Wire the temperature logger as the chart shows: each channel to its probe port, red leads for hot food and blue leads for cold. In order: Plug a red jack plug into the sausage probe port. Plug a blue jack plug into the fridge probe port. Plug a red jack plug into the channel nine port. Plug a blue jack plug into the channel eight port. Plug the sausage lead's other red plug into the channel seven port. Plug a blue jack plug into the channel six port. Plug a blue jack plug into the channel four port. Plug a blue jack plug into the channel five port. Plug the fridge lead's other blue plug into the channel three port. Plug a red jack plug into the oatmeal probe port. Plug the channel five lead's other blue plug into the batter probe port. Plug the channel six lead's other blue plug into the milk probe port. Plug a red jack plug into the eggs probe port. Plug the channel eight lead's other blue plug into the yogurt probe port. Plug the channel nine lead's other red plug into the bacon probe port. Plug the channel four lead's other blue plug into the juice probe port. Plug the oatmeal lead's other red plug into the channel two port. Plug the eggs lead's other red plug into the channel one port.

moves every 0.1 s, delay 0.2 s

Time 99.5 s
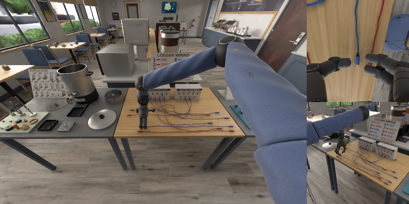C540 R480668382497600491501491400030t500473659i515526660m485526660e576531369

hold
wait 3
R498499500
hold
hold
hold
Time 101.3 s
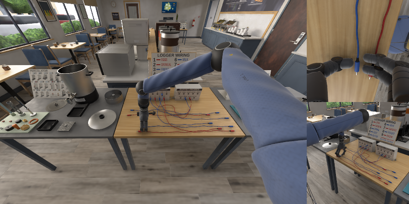C540 R480676381497599489504489401020t500479658i515521660m485522660e575537370

hold
Rt500504500i500495500m500495500
Ri500495500m500495500
Rt500503500i500495500m500495500
Rt500503500i500495500m500495500
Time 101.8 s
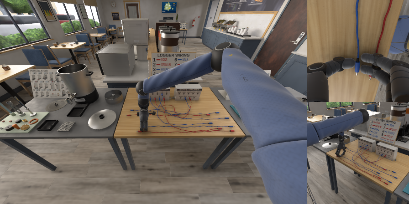C540 R481676382497599489504489401010t500483658i515516660m485516660e575537370

Rt500504500i500495500m500495500
Rt500499500i500495500m500501500
Ri500494500m500501500
Ri500494499
Ri500494499
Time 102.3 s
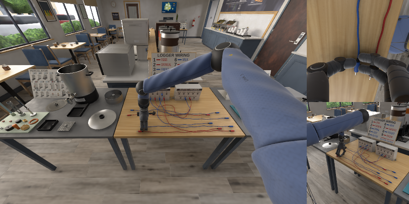C540 R481676382497599489504490401004t500484659i515510661m485512660e575537370

Rt500505498i500498498m500497498
hold
Ri500499498
hold
Ri500497498m500496498
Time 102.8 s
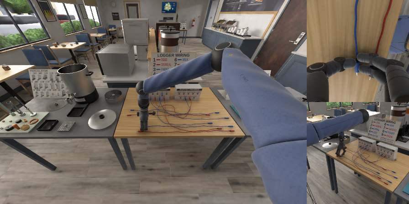C540 R481676382497599489504490401003t500485658i515507660m485513660e575537370

Rt500504498i500496498
R499498499t500505498
R499490499t500505497m500495498
R501480501500501500500t500506497i500495497e503487498
R508471512501504500500m500494498e510480495
R517467524501509499500t500507496i500494496m500494497
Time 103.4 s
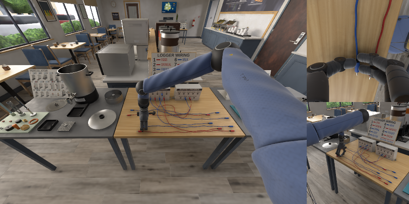C540 R481675381497599489504490401002t500485658i515507661m485513660e575536370

R523469532501520499500m500493497
R525471536501529499500t500508496i500493496
R527475536501533499500m500493496
R526476537502534499500e522495494
R526479537502534498500t500509495i500492496m500492496
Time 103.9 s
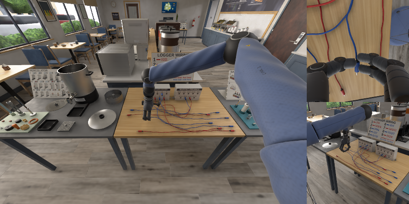C540 R490659395496600492476491403002t500485659i515507660m485512660e586527366

R527480536502534498500
R530484536503534498500t500510494i500491495m500491495
R531486537503534498500
R532491536502534498500t500511494i500490495m500490495e509505498
R533494536502534498500e507506499
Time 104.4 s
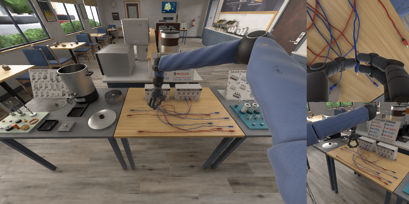C540 R505649415495600499422495437002t500485659i515507660m485512660e597527363

R535498537503532498500t500513493i500490494e506509500
R535502538503528498500t500513492i500489493m500489494e503511501
R531508539502517499500
R524511537501507499500t500514491m500488493
R514513532t500515491i500488492m500487493
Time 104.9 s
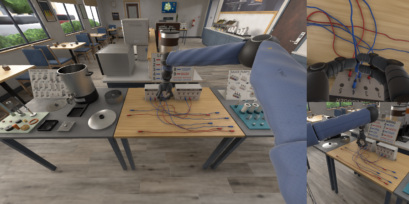C540 R524647436499600504400499493001t500485659i515507661m485512661e601530362

R504514525
R499512517
R499507510t500516490i500486492m500486492
R499502504
Rt500517489i500486491m500485492
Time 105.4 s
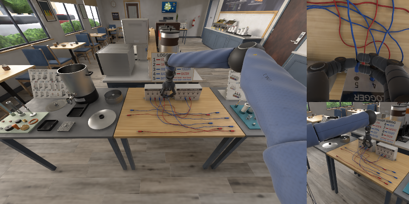C540 R531654452500600504400500500001t500486659i515507661m485512661e594536365

hold
hold
R499499499
hold
hold
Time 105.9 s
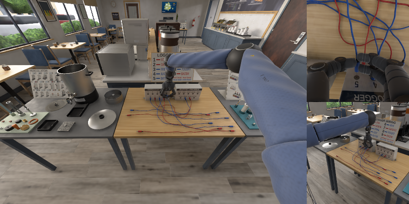C540 R531655454500600505400500499001t500486659i515506661m485512661e594537366

R499498499501500500500
R498498500501501500500
R498498502501501500500
R499498503501501500500
R499498503
R499498503
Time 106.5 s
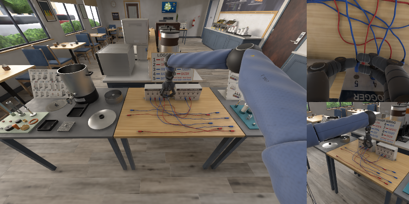C540 R531655454500600506400500500001t500486659i515506661m485512661e594537366

R499498503
R499499504
R499499503
R499498502t500518488i500485491m500484491
hold
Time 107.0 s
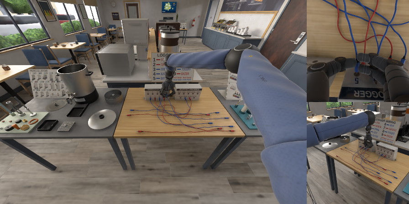C540 R531655457500600506400500501001t500486659i515506661m485512661e592538366

hold
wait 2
R499498501
R499498504
R499498506
R499498505
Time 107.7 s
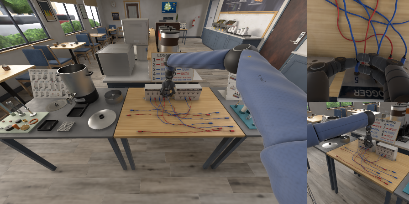C540 R531655458500600506400500500001t500486660i515506661m485512661e592538366

R500498506
R500498508
Re491500502
R499498501
R500498499
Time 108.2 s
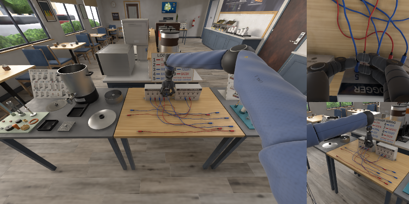C540 R531656460500600506400500500001t500486660i515506661m485512661e589539367

R500498497
hold
R499498500
R499498502
R499498501t500512492i500492494m500491493
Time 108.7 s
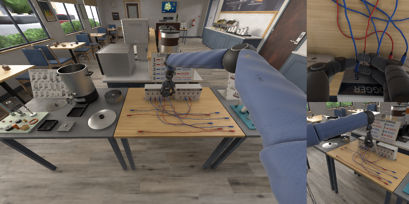C540 R531655459500600506400500501001t500486660i515506661m485512662e590538366

R500498500t500501497i500505498m500500497
Rt500495499i500512499m500507499
Rt500493499i500513499m500507499
Rm500507500
Rt500497500i500504500m500504500
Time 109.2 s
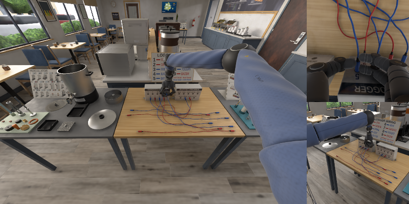C540 R531655460500600506400500501008t500483658i515513660m485515660e589538367

hold
hold
R499492495t500498500i500502500m500501500
R499483490
R492477480500499500500m500501500
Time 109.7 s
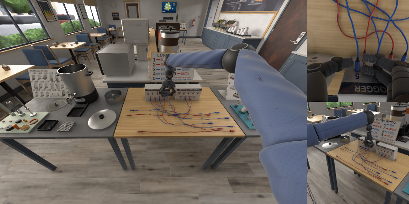C540 R531655459500600506400500501019t500479658i515520660m485520660e589538367

R481477468500497500500
R467482465500488499500t500496500i500504500m500505500e499487498
R454490469499477499500e482489503
R446496475499469499500e471491506
R445500478499465499500e467494507
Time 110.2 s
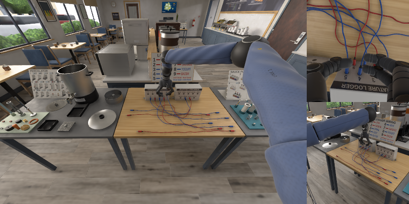C540 R521645446500600507401500488025t500475658i515523660m485523660e594530364

R446502479499464499500e464495507
R446502482499465500500e462495506
R446505484499465500500
R445509487499464499500
R445512489499465499500
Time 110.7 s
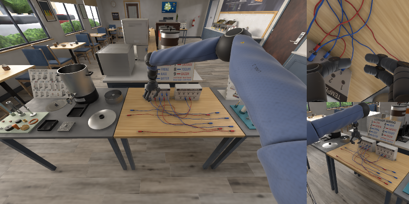C540 R493647436497600504429501430029t500473658i515525660m485526660e578525367

R446515492500465500500
R448519493500468500500e447507501
R452522493500472500500e447511500
R460524494501481500500
R473527495501492500500
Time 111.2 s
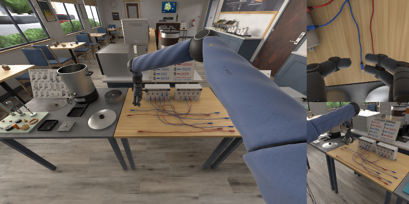C540 R464656431497600500485500401029t500473658i515525660m485526660e550526369

R484524496501498500500
R490518497
R495509497
R497503497
hold
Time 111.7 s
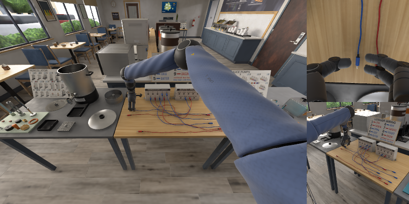C540 R453668429497600500498500400029t500473658i515525660m485526660e536534369

hold
R500500499
R499504499
R499508499t500504500i500496500m500496500
R499511499500501500500i500498499m500498499
R499511499i500497500m500497500
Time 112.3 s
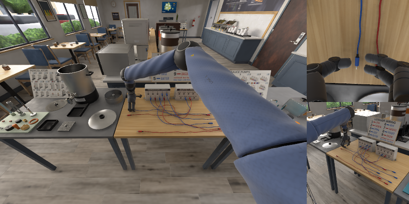C540 R453670429497600501497501400029t500473658i515525660m485526660e535536369

R499510499t500502499m500498499
R499507499t500505497i500496498m500495498
R500504499t500499500i500499500m500499500
R500501499t500502499i500497499m500497499
Rt500502502i500497501m500497501
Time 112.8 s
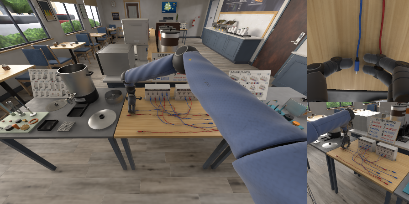C540 R452676429497600500497500400020t500479657i515521659m485521659e535540370

R499499499
Rt500503501i500497501m500497501
Rt500503501i500496501m500496501
Rt500503500i500496500m500496500
Rt500503500i500495500m500495500
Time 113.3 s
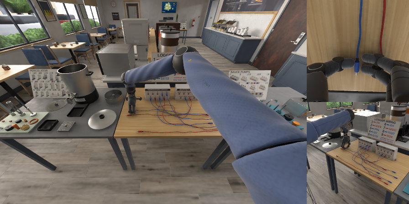C540 R452676429497600500497500400013t500482658i515517660m485517660e535541370

Rt500504500i500495500m500495500
Ri500495500m500495500
Rt500498500i500495500m500501500
Ri500498500m500500499
Rt500507496i500495497m500494497
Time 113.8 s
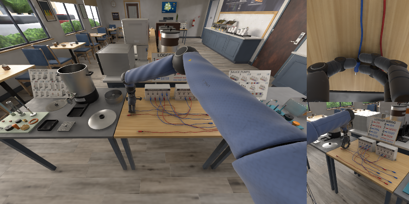C540 R452676429497600501497500400003t500486659i515511660m485512661e535541370

Rt500514493i500492495m500489495
Rt500517490i500488493m500486493
Rt500517489i500488492m500485492
hold
Rt500517489i500488492
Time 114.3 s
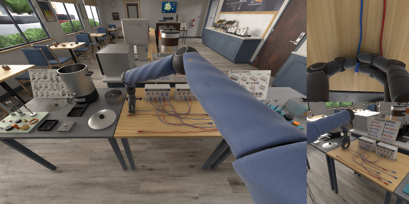C540 R452676429497600501497500400002t500486659i515509660m485512660e535541370

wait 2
R500489499
R500477499500501500500
R499462499500507500500
R501452499500514500500e506478498
R508449501500523500500e514478498
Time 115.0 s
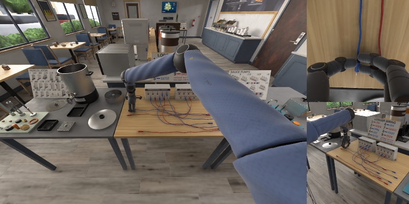C540 R453672429497600501496501400001t500486659i515509660m485513661e536538369

R518454502499531501500e523485500
R531467504499535501500e533492501
R542479507499536500500
R547489508499536500500
R549495509499535500500
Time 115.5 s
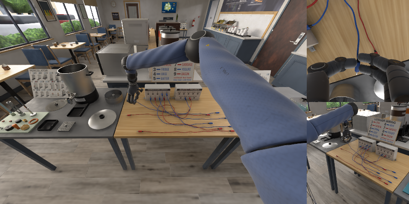C540 R460648431496600503452501412002t500486659i515509660m485513661e549526369

R549499510500535500500
R548500511500535500500e535511499
R548501512500536500500e531508498
R548502514500533500500e523499497
R545507519500523500500e518500497
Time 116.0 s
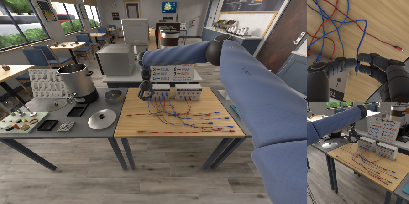C540 R486646436498600505408500462002t500486659i515509660m485513661e571530369

R539510524500512499500e510507499
R524515525
R509516525
R501513518
R498507511501500500500
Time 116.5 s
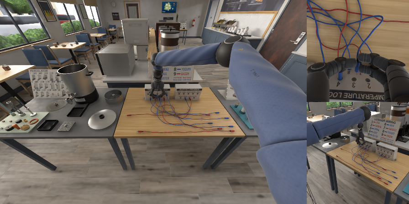C540 R508651448500600504400500498002t500486659i515509660m485513661e579532368

R499502505
hold
hold
hold
hold
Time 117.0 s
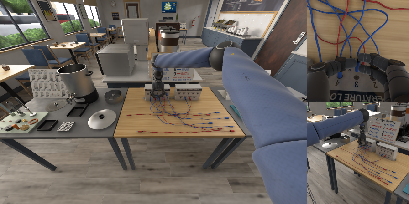C540 R509656454500600504400500498002t500486659i515509660m485513661e575536369

hold
R498498498
hold
hold
hold
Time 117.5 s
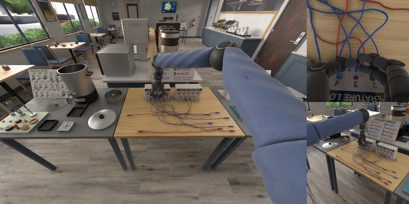C540 R508656453500600505400500498002t500486659i515509660m485513661e575536369

R500499500
R500499502
R500498503
R500498503
R499499503
R499499503
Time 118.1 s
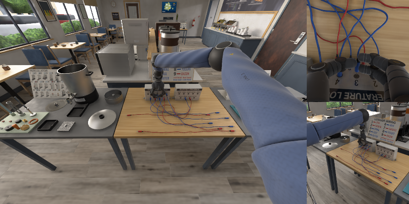C540 R509655455500600505400500498002t500486659i515509660m485513661e575536369

R499498503
R499498503
R499499502
hold
R500498501
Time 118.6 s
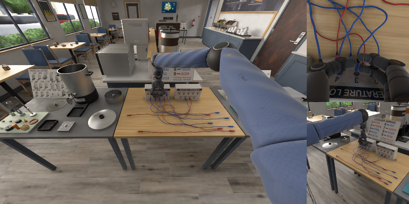C540 R509656457500600504400500498002t500486659i515509660m485513661e573537370

hold
hold
R500498502
R500498504
R499499505
R499498505
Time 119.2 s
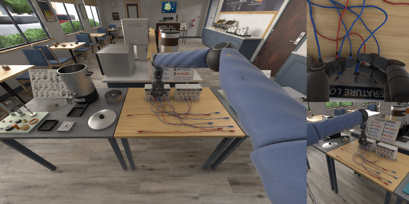C540 R509656458500600505400500498002t500486659i515509660m485513661e572537370

R500498506
R500498508
R500498506
R500498501
R500498499501500500500
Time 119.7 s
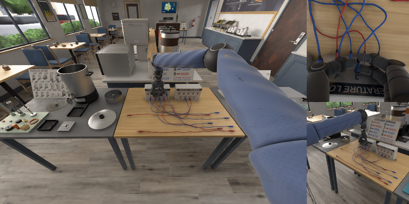C540 R509656460500600504400500498001t500486659i515509660m485513661e570538371

R500498497
hold
R499498500
R499498502
R499498501t500511493i500494495m500490494
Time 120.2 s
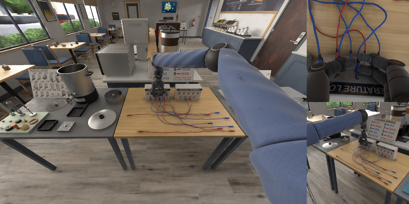C540 R509656459500600505400500498001t500486659i515509660m485513661e571538370

R500498500t500500498i500504498m500500498
Rt500493500i500510499m500506499
Rt500492501i500510500m500507500
Rt500492501
Rt500494501m500502500
